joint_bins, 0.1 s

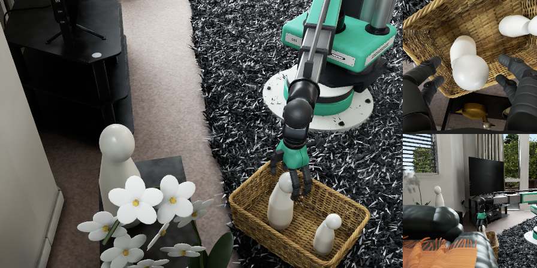R joints -25 113 138 1 -91 -41, 708 310 267, -2 1 -100, 41 91 0, 88, tips 19 -52 146, 18 52 147, -18 53 147, -18 -54 147. Torso joints 183. Camera 1496 734 1186, -54 -53 -65, -69 73 -2

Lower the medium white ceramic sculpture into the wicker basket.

128 128 128 128 128 128 255 128 124 128 128 131 128 128 131 128 128 126 128 128
